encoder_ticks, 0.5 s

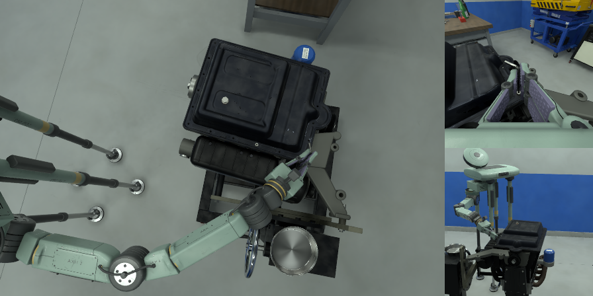R joints -38 92 -81 48 -70 31 -26, 514 830 1013, -15 93 -34, 99 15 -1, 4. Torso joints 617. Camera 476 552 1885, -14 9 -99, 56 83 0
1617,3089,1130,2595,1250,2397,1753,4,617

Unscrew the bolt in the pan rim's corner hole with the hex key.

1620,3101,1113,2607,1236,2377,1786,0,617
